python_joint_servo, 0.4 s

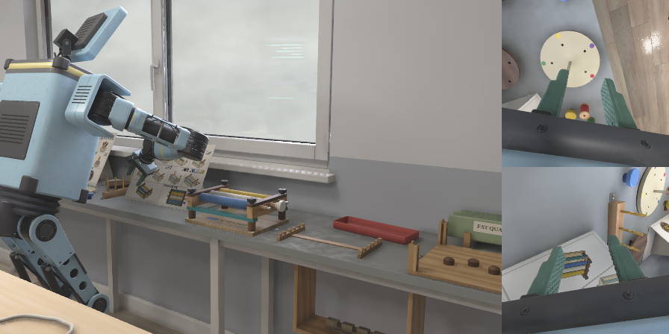R joints 80 38 -86 116 70 -46 67, 390 -1 877, 5 66 -75, -15 74 65, 54. L joints 115 83 -97 134 -92 88 -73, 334 360 978, 1 1 -100, -83 56 0, 42. Torso joints 459. Base. Camera -1070 -1654 1274, 81 57 -16, 58 -82 1
right.servo_j([1.403, 0.664, -1.499, 2.029, 1.224, -0.807, 1.175])
right.gripper.move(0.054)
left.servo_j([2.002, 1.447, -1.697, 2.338, -1.604, 1.535, -1.271])
left.gripper.move(0.042)
torso.move(0.459)
base.move(0.000, 0.000, 0.000)

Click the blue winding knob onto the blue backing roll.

right.servo_j([1.406, 0.331, -1.623, 1.955, 0.771, -0.883, 1.143])
left.servo_j([2.004, 1.448, -1.696, 2.339, -1.603, 1.535, -1.272])
